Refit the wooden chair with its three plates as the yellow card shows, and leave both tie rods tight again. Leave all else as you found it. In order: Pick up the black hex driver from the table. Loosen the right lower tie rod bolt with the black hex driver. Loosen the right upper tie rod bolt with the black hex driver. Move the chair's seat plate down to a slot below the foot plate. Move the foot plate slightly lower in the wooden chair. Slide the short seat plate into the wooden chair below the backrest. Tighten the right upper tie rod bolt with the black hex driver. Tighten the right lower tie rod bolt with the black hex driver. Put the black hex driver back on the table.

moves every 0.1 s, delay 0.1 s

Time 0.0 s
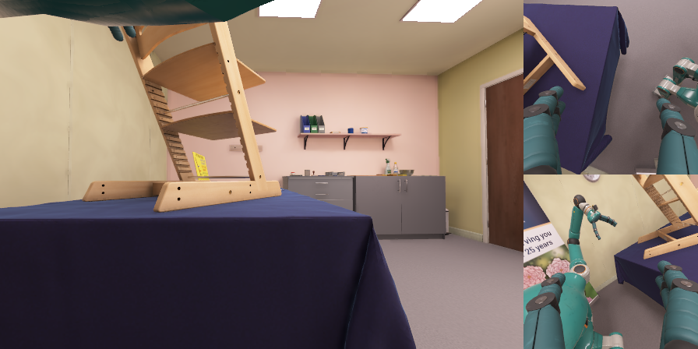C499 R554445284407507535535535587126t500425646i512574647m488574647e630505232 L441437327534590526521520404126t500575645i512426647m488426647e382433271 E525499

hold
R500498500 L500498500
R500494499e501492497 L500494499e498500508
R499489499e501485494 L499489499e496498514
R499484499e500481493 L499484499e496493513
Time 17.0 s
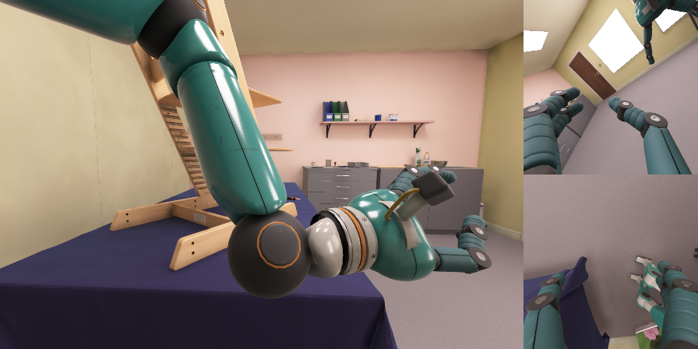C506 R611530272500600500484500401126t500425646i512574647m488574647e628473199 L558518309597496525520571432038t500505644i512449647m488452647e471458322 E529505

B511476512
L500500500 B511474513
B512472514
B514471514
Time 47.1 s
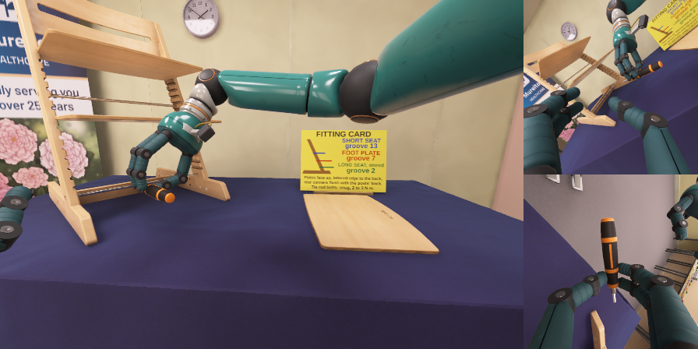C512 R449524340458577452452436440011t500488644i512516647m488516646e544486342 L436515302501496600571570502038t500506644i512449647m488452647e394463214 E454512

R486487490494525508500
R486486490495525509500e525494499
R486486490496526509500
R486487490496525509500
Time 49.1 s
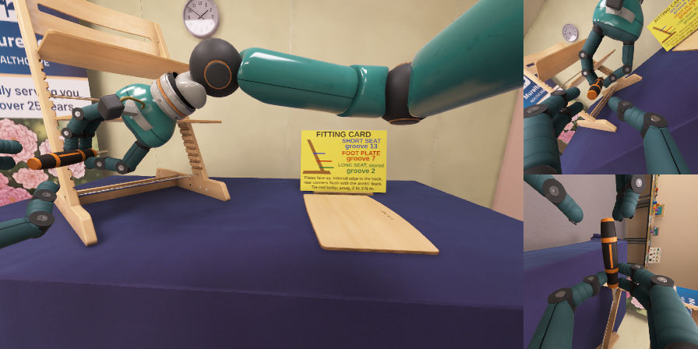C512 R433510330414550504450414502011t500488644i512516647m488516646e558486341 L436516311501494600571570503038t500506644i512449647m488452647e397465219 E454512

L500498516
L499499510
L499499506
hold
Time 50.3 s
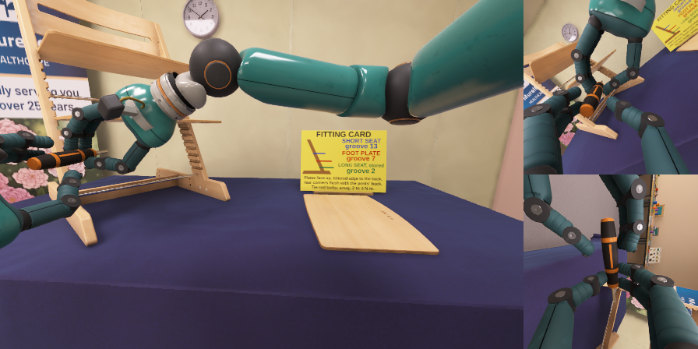C512 R433510330414550504450414502011t500488644i512516647m488516646e558486341 L436515319501494600571570504028t500499644i512453649m488456649e399466222 E454512

R500500499 Lt500471486i500527503m500525502
Lm500516500
Lt500472482i500530499m500515499
Lt500470479i500533499m500513499
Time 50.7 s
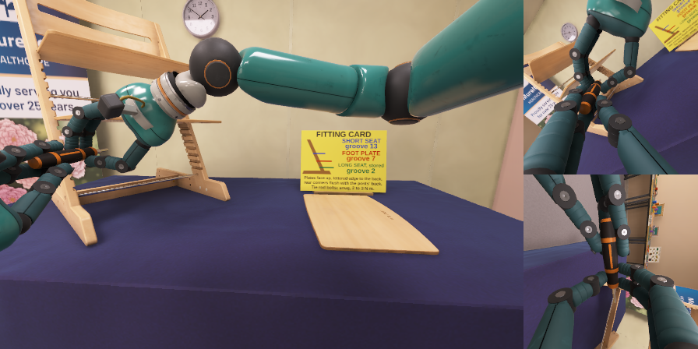C512 R433509331413550504450413502011t500488644i512516647m488516646e557486341 L436515318502494600571570503002t500486647i512456657m488477657e399466222 E454512

Rt500524487i500478490m500480491 Lt500469478i500537498
Rt500508497i500492498m500493498 Lt500465474i500542497m500513498
Rt500499500i500501500m500501500 Lt500464472i500546496m500514498
Rt500498500i500502500m500502500 Lt500461468i500550495m500516497
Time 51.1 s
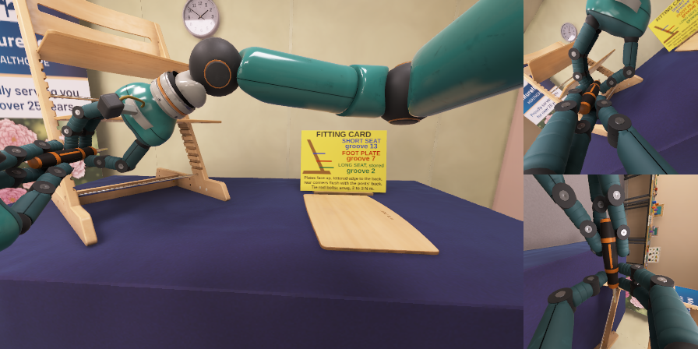C512 R433509331413550504450413502012t500488644i512517647m488516646e557486341 L436515318502494600571570503000t500485646i512455657m488481657e399466222 E454512

Rt500497500i500503500m500502500 Lt500461467i500553494m500517497
Rt500496499i500503499m500502499 Lt500458461i500557491m500515497
Rt500486500i500510498m500510499 Lt500459462i500560490m500508499
Rt500484501i500513498m500513499 Lt500458459i500563488m500506499
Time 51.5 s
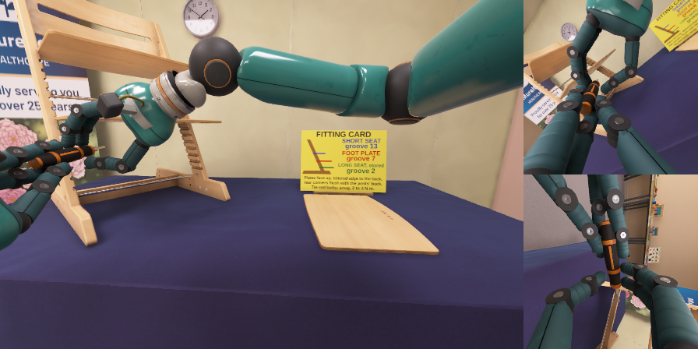C512 R433509330413550504450413502020t500484644i512522648m488522647e557486341 L436515319501494600571570503000t500485646i512456657m488481657e399466222 E454512

Ri500513498m500513499 Li500563487
Ri500505500m500506500 Lt500457456i500564487
Ri500500501m500499500 Lt500457457i500564486m500506499
Ri500497501 Lt500456454i500565486m500505499
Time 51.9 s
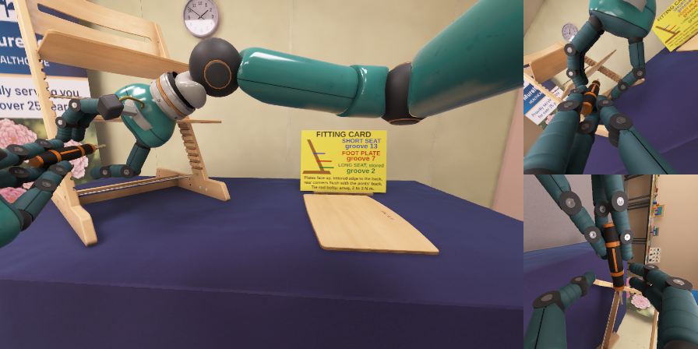C512 R433510330414550504450414502048t500469645i512534646m488535646e557486341 L436515319501494600571570504000t500486647i512457657m488481657e399466222 E454512

Rt500499500 Lt500456455i500565485
Lt500456454i500566484
Lt500456453
R501500500 Lt500456452i500567483m500504500
R504498500 Lt500455450i500567482
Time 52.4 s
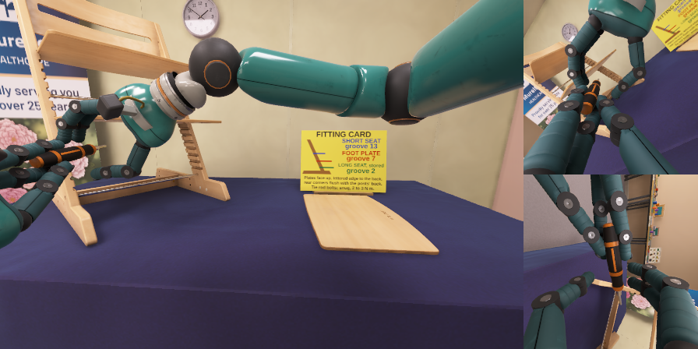C512 R433510330414550504450414502046t500468645i512531647m488532646e557486341 L436515319501494600571570504000t500486647i512458657m488481657e399466222 E454512

R509495500
R518490500 Lt500456450
R526488501500501500500 Li500567483
R533492505500503500500 Li500568482m500504500
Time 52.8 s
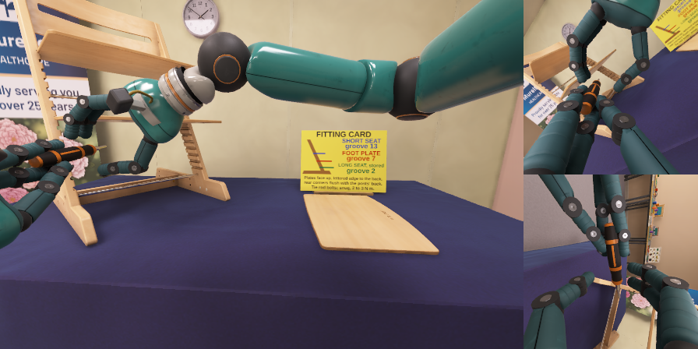C512 R438507330414550504450413502046t500468645i512531647m488532646e562483341 L436515319501494600571570503000t500485647i512458657m488481657e399466222 E454512

R537498509500504500500 Li500567483
R540507515500506500500 Lt500457449
R542515521500508500500 Lt500457450m500504499
R543520524500509500500 Lm500505499
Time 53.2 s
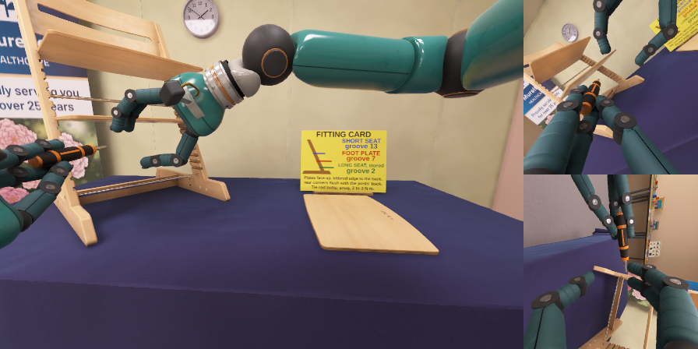C512 R453506334414550510450413506046t500468645i512531647m488532646e578475337 L436515319501494600571570504000t500485646i512458657m488481657e399466222 E454512

R543522525500509500500 Lt500458452i500568482m500506499
R538521523500509500500e525477483 Lt500458451m500507499
R533518520500508500500 Li500567483m500508499e501498502
R530516517500507500500 Lt500460454i500568482
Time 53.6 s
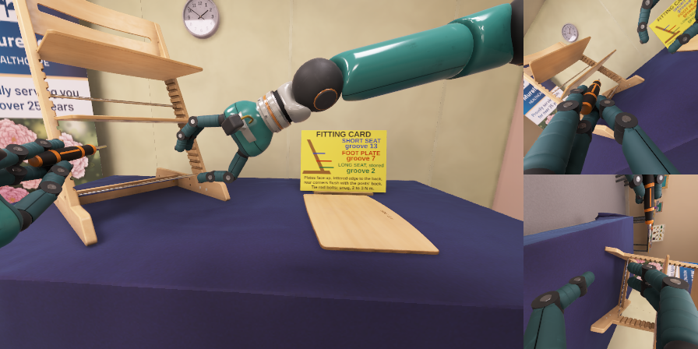C512 R472515346416550522452413513046t500468645i512531647m488532646e593464330 L436514319501494600571570504000t500486646i512458657m488483657e398465222 E454512

R526513515501506500500e510486490 Lt500461456i500567483m500509499
R524516513500505499500e507492492 Lt500459454i500567482m500511498
R521512513500505500500e510497492 Lt500460457m500511498
R523513513499506500500e513506491 Li500567482m500511497
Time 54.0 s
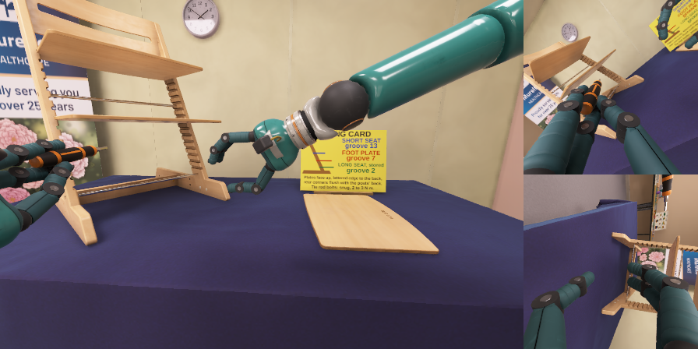C512 R483521353418550529453413516046t500468645i512531647m488532646e597459325 L436515319501494600571570503000t500487646i512459657m488483657e399465223 E454512

R528516516500507500500 Lt500460458i500566482m500511497
R530516518500507500500 Lt500461459i500567482m500512497
R523512514500505500500 Lt500461460i500566482m500515497
R514507509500504500500 Lt500462461m500514497
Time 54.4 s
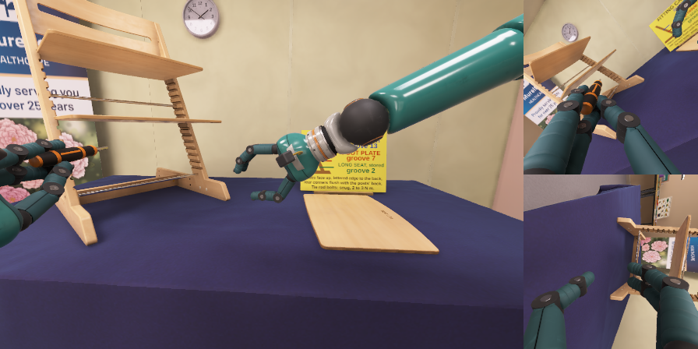C512 R495527360421550537455413521046t500468645i512531647m488532646e605464320 L436515319501494600571570503000t500487647i512459657m488486656e399465223 E454512

R506504504 Lt500462462m500516497
Lt500462463m500510497
R500500500 Lt500463463m500503500
Lt500463464m500501500
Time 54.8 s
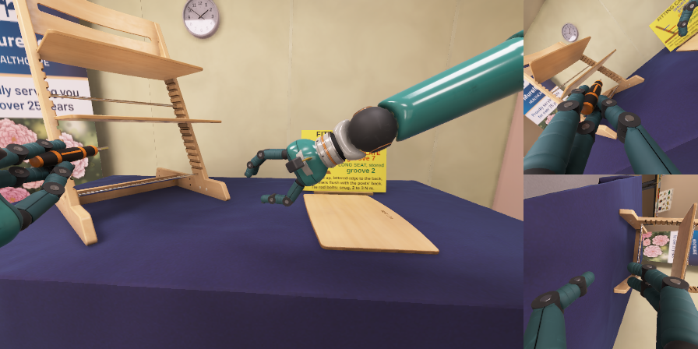C512 R499529362423549540456413523046t500468645i512531647m488532646e607466319 L436514319501494600571570504000t500488647i512460657m488486657e399465223 E454512

Lt500464465m500500501
L501500500t500465466m500504500
L505501500501502500500t500465467
L510501499501504499500t500466467m500506498
L513502499501506499500t500466468i500565482m500505499e498508497
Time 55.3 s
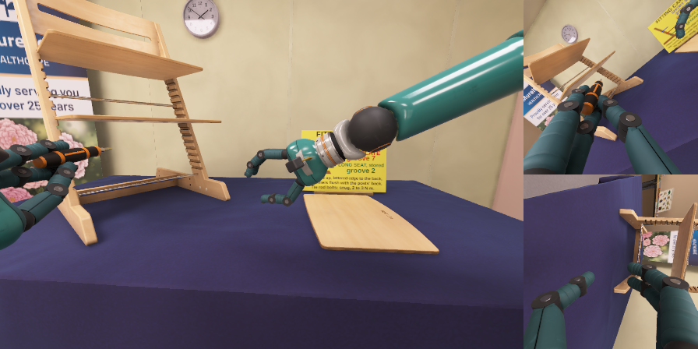C512 R499529362423550540456413523046t500468645i512531647m488532646e607466319 L437515319503493600571570503000t500488647i512461657m488485657e399465223 E454512

L517502498501508499500m500505499e496511495
L520502496501509499500m500505499e496512495
L524502495501510499500e497514495
L527501494502512499500m500506499e497515494
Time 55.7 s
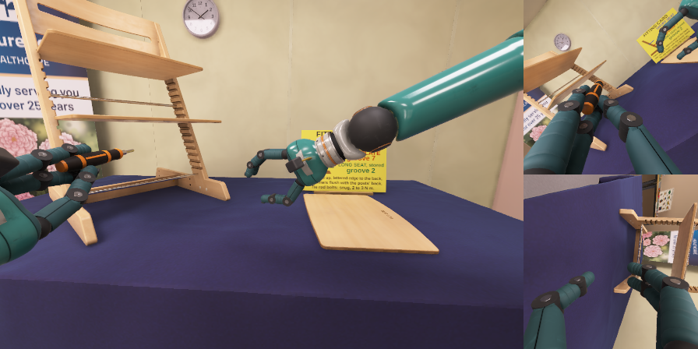C512 R499529362423550540456413523046t500468645i512531647m488532646e607466319 L446515318515491598572569495000t500489647i512461657m488487656e398469221 E454512

L529503492503513500500m500507498e496518493
L530504490503514501500e496520492
L530502488503515501500m500509498e496521490
L530502486503515502500e496522489
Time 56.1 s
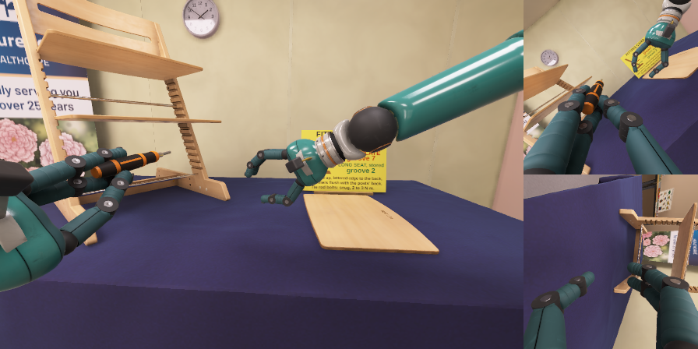C512 R499529362423550540456413523046t500468645i512531647m488532646e607466319 L459516314535488593570570483000t500489647i512462657m488488656e397477219 E454512

L529505484504514504500m500509498e497524488
L528506482505514506500e498525487
L525508482505513508500m500509498e499525485
L522512481505512510500e499526483
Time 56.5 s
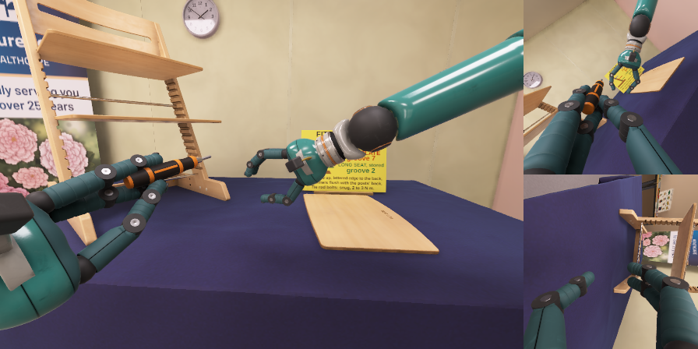C512 R499529362423550539456413523046t500468645i512531647m488532646e607466319 L472518306554485583560576474000t500489647i512462657m488488656e395487213 E454512

L518514482505510511500m500510498e500526482
L514518483505508513500m500512498e501527481
L509521485505506515500e502526479
L503525488504504517500m500508498e503526478
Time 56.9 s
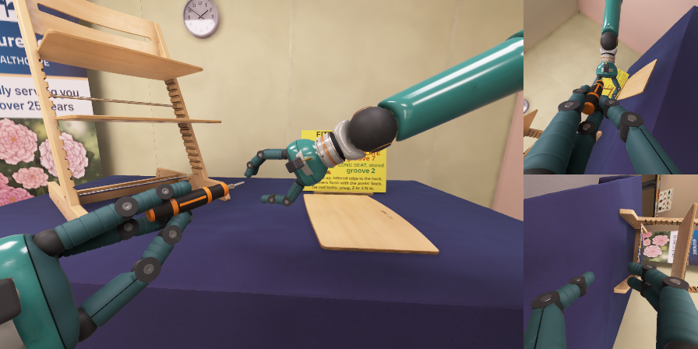C512 R499529362423550540456413523046t500468645i512531647m488532646e607466319 L480525298567491574541587473000t500490647i512462657m488487657e395499205 E454512

L498527491504501518500m500505499e503524478
L493529493503498518500m500504499e505524477
L491527494503496517500m500498500e507524476
L490524496503495516500m500503499e509524477
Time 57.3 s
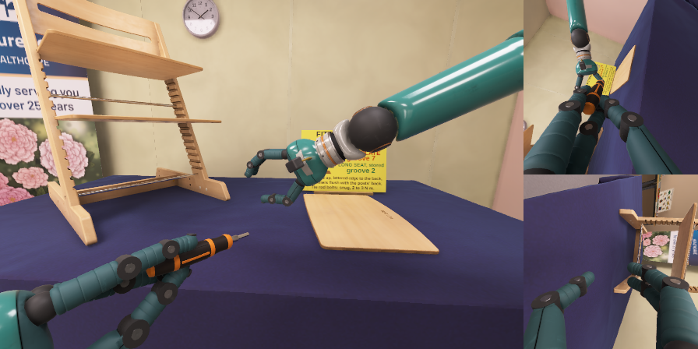C512 R499529362423550539456413523046t500468645i512531647m488532646e607466319 L478538295567505574517596478000t500490648i512463657m488488656e397511195 E454512

L491520498502494513500m500499500e511525478
L490515499502492511500m500504499
L489511500502490509500m500499500
L486508500503489508500m500504499e515523478
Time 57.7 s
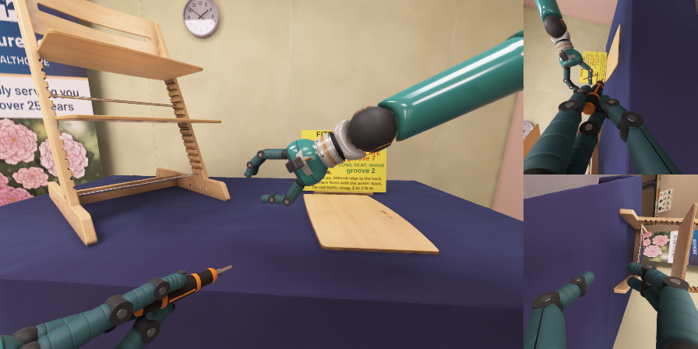C512 R499529362423550540456413523046t500468645i512531647m488532646e607466319 L474546294557515581500598482000t500490648i512463657m488487656e401521185 E454512

L482506501503487507500t500464468m500499500e515520479
L478503502503485506500m500504499e516519479
L475501501504485506500m500499500e517518479
L472500499504484506500m500504499e517516479
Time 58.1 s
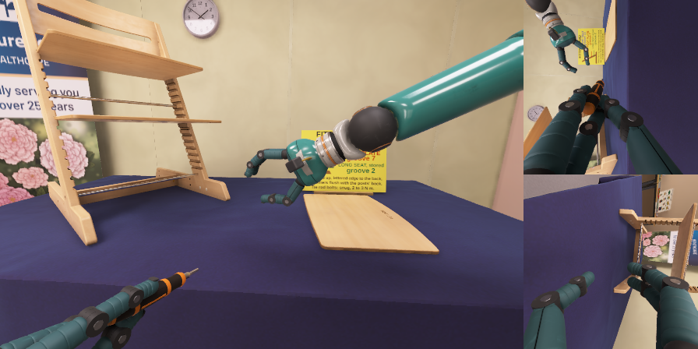C512 R499529362423550539456413523046t500468645i512531647m488532646e607466319 L464548295538516591494599485000t500490648i512463657m488487656e408530176 E454512

L470498498504483505500m500499500e517515480
L469497496504484505500m500504499e517513481
L469496494504484505500m500499500e516512482
L470495493504484504500m500504499e516510483
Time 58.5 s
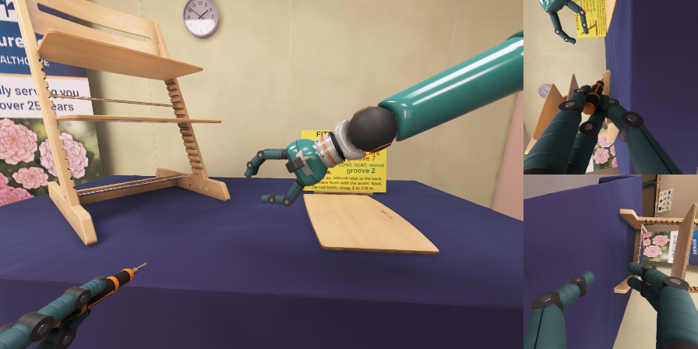C512 R499529362423550540456413523046t500468645i512531647m488532646e607466319 L450547294513512598489599489000t500490648i512463657m488487656e415536168 E454512

L472495492504486503500m500499500e515509485
L474493491504487503500m500504499e513507486
L476495490504488503500m500499500e512507488
L479494491504489503500m500504499e511506489
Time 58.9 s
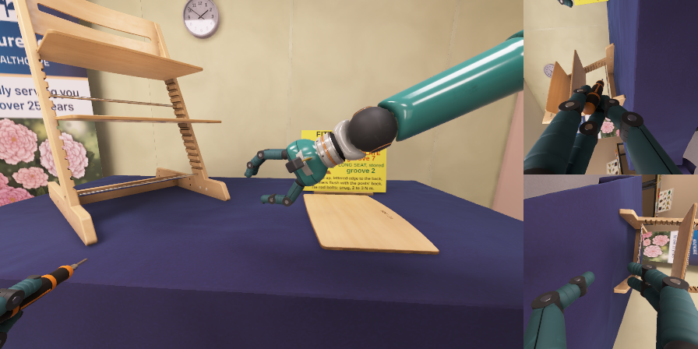C512 R499529362423550540456413523046t500468645i512531647m488532646e607466319 L437544290492507599486599492000t500490648i512463657m488487656e421540161 E454512

L482495492503491503500m500499500e510504491
L486495493502493502500m500504499e508503493
L489497494502494501500m500499500e506503494
L493498496m500504499
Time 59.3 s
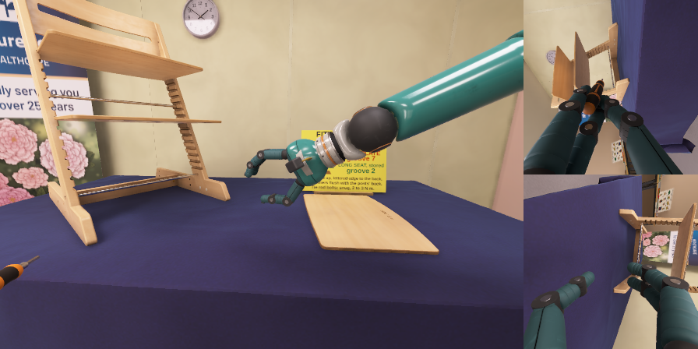C512 R499529362423550540456413523046t500468645i512531647m488532646e607466319 L430542287479502598484599494000t500490648i512463657m488487656e425541157 E454512

L497499498501498501500m500499500
L499500499m500504499
Lm500499500
Lm500504499
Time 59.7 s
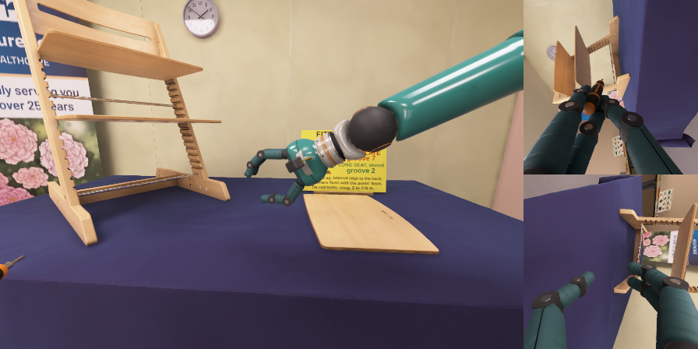C512 R499529362423550540456413523046t500468645i512531647m488532646e607466319 L428542286476501597483598495000t500490648i512463657m488487656e426542156 E454512

Lm500499500
R500497500 L500497500m500504499e505501499
R500488500501500500500e504499497 L500489501m500499500e523503497
R500478501502500501500e508497494 L499478501501500501500m500504499e538500496
R501472500e508491494 L499472501m500499500e538492498
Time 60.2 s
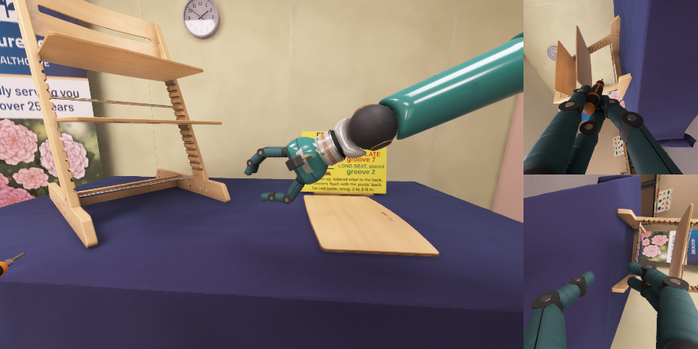C512 R499528362422549540456413522046t500468645i512531647m488532646e608468318 L428541286476500597483598495000t500490648i512463657m488487656e430545155 E454512

R502475500e506488495 L500475500501500501500m500504499e532487499
R501482500e504491496 L501484499500500500500m500499500e528486499
R501495500499500499500e502499498 L501497498498500498500m500504499e524491499
R501506499498500498500e500504500 L502506499t500465469m500499500e517498499
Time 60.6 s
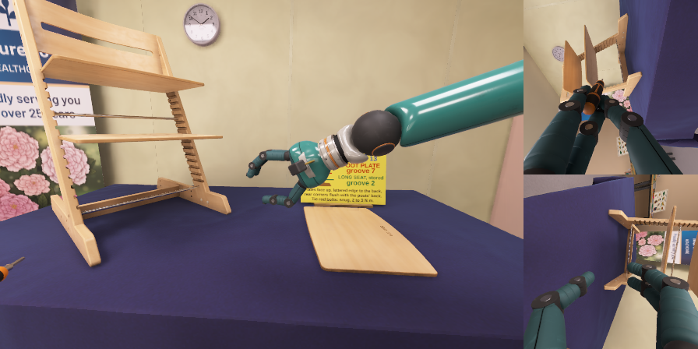C512 R499531362422548540457412521046t500468645i512531647m488532646e612477315 L429543285476499597482598497000t500490648i512463657m488487656e445554154 E454512

L501508499m500504499e508502499
Lm500499500e501502500
R500498500 L499497500500500500500m500504499
L500498500m500499500
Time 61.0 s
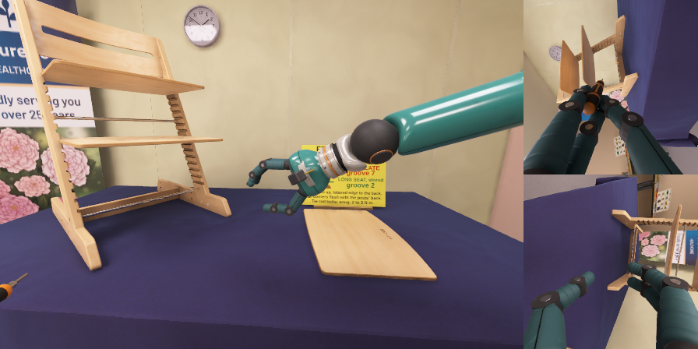C512 R500535361423550539455413522046t500468645i512531647m488532646e611480315 L429547285476501597483598495000t500490648i512463657m488487656e450554154 E454512

Lm500504499
Lm500499500
Lm500504499
Lm500499500 B501502498
Lm500504499 B502505496
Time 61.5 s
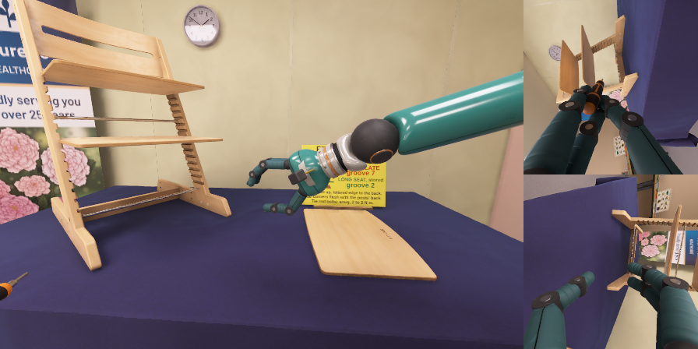C512 R500534361423550539455413522046t500468645i512531647m488532646e611480315 L429547285476501597483598495000t500490648i512463658m488487656e449554154 E454512

Lm500498500 B504508494
Lm500504499 B505511492
Lm500499500 B506514490
Lm500504499 B507516488
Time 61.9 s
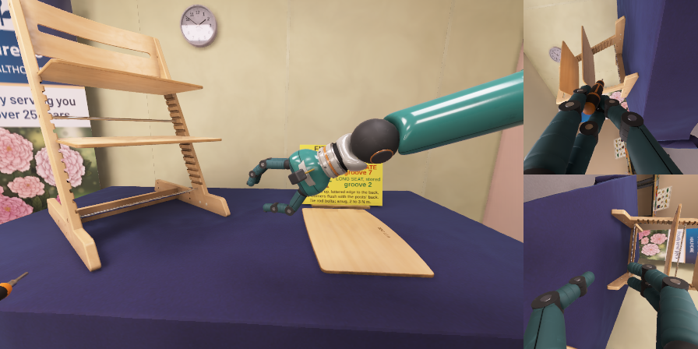C512 R500534361423550539455413522046t500468645i512531647m488532646e612479316 L429547285476501597483598495000t500490648i512463658m488487656e450554154 E454512

Lm500498500 B508518486
Lm500504499 B509520484
Lm500498500 B510523482
Lm500504499 B511525480
